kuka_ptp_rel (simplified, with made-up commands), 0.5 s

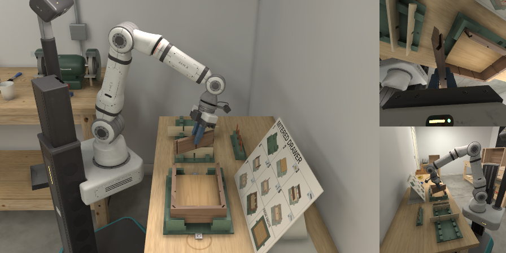R joints 53 10 108 -16 78 141, 246 -352 1005, -38 4 -92, -15 -99 1, 15. Torso joints 400. Camera -509 -1266 1717, 55 68 -48, 78 -62 1

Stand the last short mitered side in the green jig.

PTP_REL {A1 5.59, A2 3.84, A3 -4.34, A4 4.42, A5 3.58, A6 12.59}
GRIP(0.4)
